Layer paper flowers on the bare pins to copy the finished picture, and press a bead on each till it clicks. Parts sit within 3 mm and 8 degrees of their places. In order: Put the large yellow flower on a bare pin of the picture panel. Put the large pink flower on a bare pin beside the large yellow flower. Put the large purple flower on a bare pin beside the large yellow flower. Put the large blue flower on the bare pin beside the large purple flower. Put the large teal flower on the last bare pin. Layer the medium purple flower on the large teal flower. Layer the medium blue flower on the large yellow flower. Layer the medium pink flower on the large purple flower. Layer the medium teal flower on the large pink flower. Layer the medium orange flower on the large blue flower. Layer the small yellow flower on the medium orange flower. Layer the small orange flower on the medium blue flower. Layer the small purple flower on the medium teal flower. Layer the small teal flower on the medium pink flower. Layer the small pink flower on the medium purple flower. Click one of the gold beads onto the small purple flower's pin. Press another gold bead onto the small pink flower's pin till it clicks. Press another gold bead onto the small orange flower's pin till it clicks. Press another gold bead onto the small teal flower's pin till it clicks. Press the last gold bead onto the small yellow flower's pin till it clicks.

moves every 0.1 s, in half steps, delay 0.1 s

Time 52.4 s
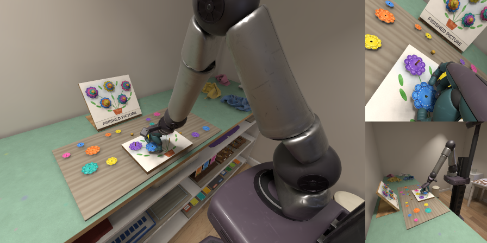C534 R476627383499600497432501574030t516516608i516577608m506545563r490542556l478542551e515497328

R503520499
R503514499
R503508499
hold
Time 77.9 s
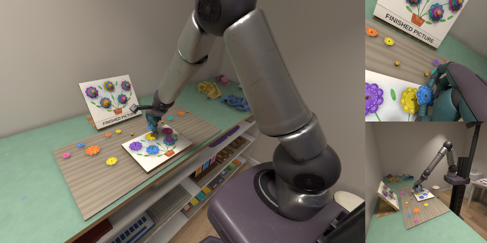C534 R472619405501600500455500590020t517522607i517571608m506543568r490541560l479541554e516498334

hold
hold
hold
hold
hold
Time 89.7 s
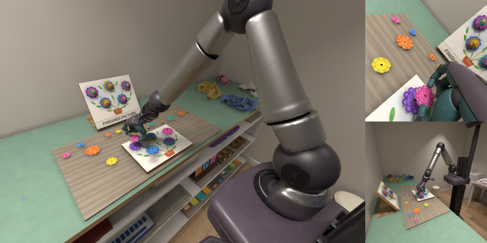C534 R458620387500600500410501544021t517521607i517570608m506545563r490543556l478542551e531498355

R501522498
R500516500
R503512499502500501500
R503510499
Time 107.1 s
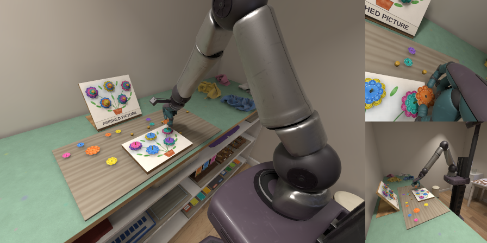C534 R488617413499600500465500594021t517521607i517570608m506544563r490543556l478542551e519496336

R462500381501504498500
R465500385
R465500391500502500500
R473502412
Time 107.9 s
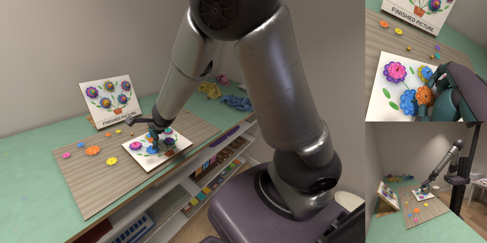C534 R477618383500600500468500595021t517521607i517570608m506544563r490543556l478542551e512497309

R503506499
hold
hold
R503500499500502500500
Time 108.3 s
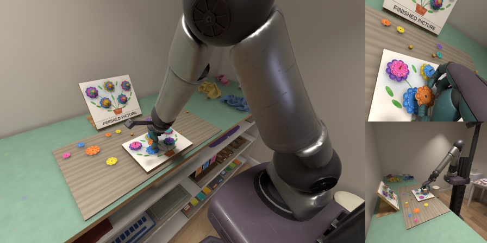C534 R477620383500600500468500595021t517521607i517570608m506544563r490543556l478542551e511498308

hold
hold
R500510500
R499520502
R499522502
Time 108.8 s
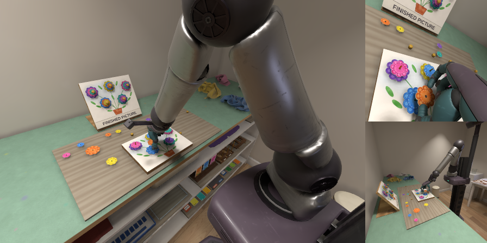C534 R477620382500600500468500595021t517521607i517570608m506544563r490543556l478542551e510499308

R500516500
R503512499
R503510499
R503514499
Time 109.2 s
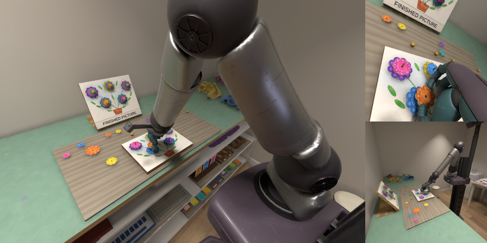C534 R476624383500600500468500595021t517521607i517570608m506544563r490543556l478542551e506503307

R503518499
R503520499
R502520501
R502516501
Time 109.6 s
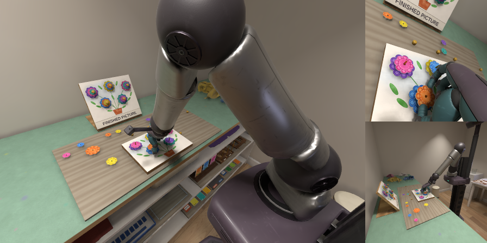C534 R476627383500600500468500595021t517521607i517570608m506544563r490543556l478542551e504506306

hold
R503504499
hold
hold
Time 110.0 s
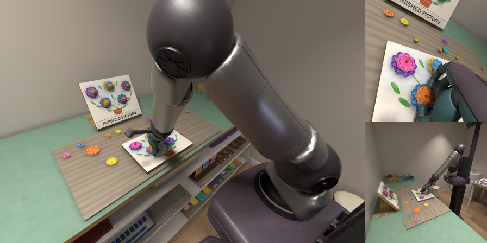C534 R476629383500600500468500595021t517521607i517570608m506544563r490543556l478542551e501508305

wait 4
R504500500
hold
hold
hold
R503496499t499504499i501494498
R503492499t500501500i500499500
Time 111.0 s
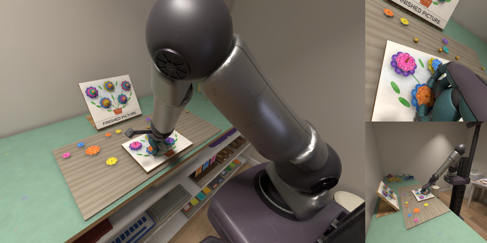C534 R477629383500600500468500595021t517521607i517570608m506544563r490543556l478542551e501508305

R503482499t500498500i500502500
R501472503500498500500t500496500i500504500
R490470509500494500500t499493501i499508500m500500501r500500501l500500501
R476474520500490500500t499496500i499506499m500499505r500499502l501498503
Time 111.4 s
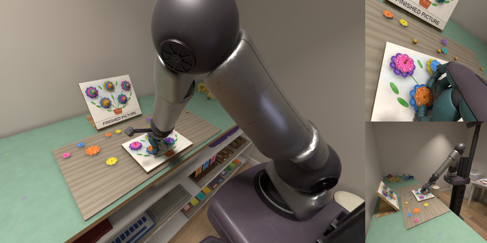C534 R476627383500600500468500595025t517519607i517573608m506544563r490543556l478542551e505504307

R452484536500482500500m500500506r500498506l501497504
R430492550500476500500m500500506r500499504l500499504
R415496561500470500500m500500506l500499502
R406498566499468502500m500499505r500500502l500500502e526504640
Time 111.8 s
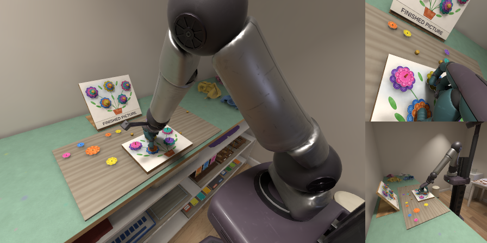C534 R469624388501600500460500591030t516516607i516578608m506544569r490541561l478539555e507502316

R405498568499466502500e538512654
R402496569501466503500r500500502l501500502e545526661
R402494569501466503500r500500502e549544659
R402494569501466503500r500500502l501500502e548562652
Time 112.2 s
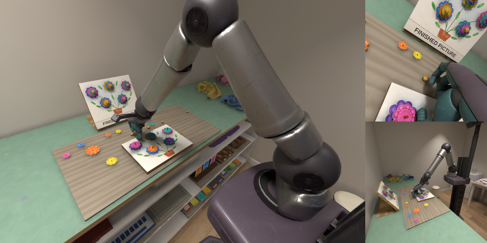C534 R450625401501600500440501580030t516516607i516578607m506543574r490541563l478539557e514506348

R405496568499466502500r500500502e542578638
R414496563499468502500e533588619
R432500551499476502500r500499501l500500501e521580588
R454504535499482502500
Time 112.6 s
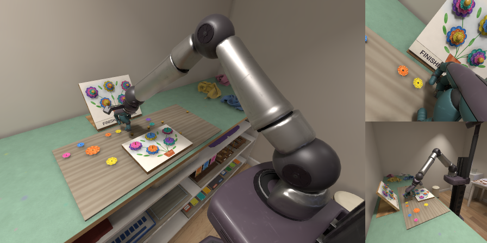C534 R434624413501600500426501567030t516516607i516578607m506543574r490541565l479539559e521519370

R475510517
R489512506
R498510499
R501506498
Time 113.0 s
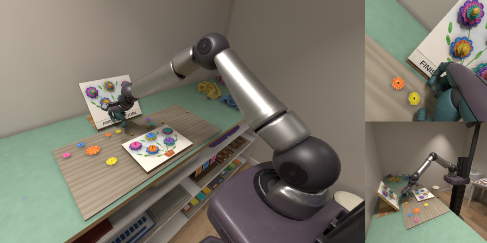C534 R429626416500600500422501562030t516516607i516578607m506543574r490540566l478539560e521525374

hold
R503502499
hold
hold
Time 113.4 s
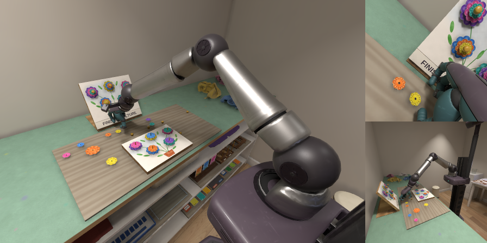C534 R429626416500600500422500562030t516516607i516578607m506543574r490540566l478539560e521525374

hold
R502508496t501504499i501495500
R502520496t501505499
R502530496i501495500
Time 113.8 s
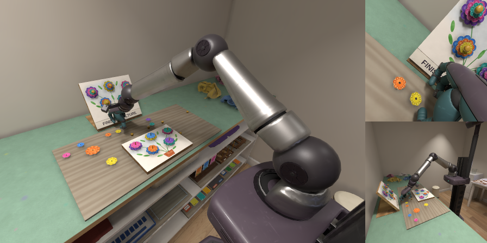C534 R429627416500600500422500562027t516517607i516576608m506543574r490540566l478539560e521525374

R503532499t500502500i500498500
R502530501t500501500
R502530501i500498499
R503524499i499500500
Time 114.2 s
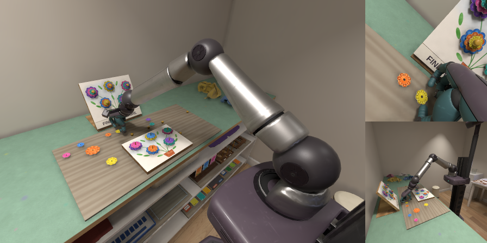C534 R429633416500600500422500562022t517521606i517572608m506543574r490540566l478539560e518528374

R503514499t500501500i500498500
Ri500501500
Ri500501500
hold
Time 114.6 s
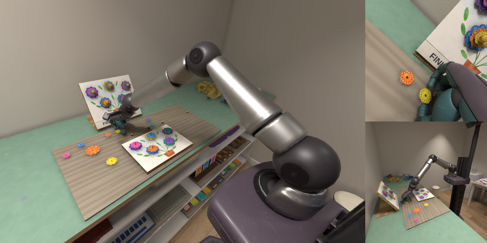C534 R429636416500600500422500562020t517522606i517572607m506543574r490540566l478539560e517530373

Rt500499500
hold
Rt501505500i501495500
Rt501505500
Ri500495500
Rt500502500i500495500
Ri500496500
